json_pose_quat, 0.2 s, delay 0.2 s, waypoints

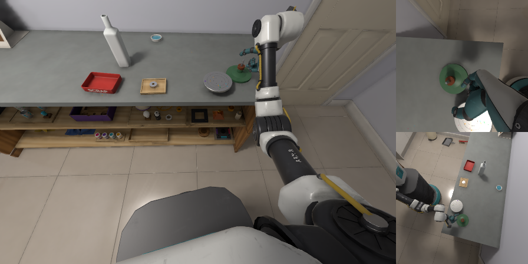R 671 -386 125, 70 45 -56, -21 -62 -76, 35, tips 15 12 124, 15 80 125, 7 43 74, -10 40 66, -21 39 60. Base. Camera 141 -22 512, 48 -15 -87, -23 -97 3
{"arm": {"position": [0.671, -0.386, 0.125], "rotation": [0.356, -0.846, 0.254, -0.305], "gripper": 0.035, "thumb": [0.015, 0.012, 0.124], "index": [0.015, 0.080, 0.125], "middle": [0.007, 0.043, 0.074], "ring": [-0.010, 0.040, 0.066], "little": [-0.021, 0.039, 0.060]}, "base": [0.000, 0.000, 0.000]}

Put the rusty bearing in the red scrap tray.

{"arm": {"position": [0.704, -0.408, 0.115], "rotation": [0.162, -0.926, 0.173, -0.295], "gripper": 0.036, "thumb": [0.015, 0.011, 0.124], "index": [0.015, 0.082, 0.125], "middle": [0.006, 0.043, 0.075]}, "base": [0.000, 0.000, -0.001]}
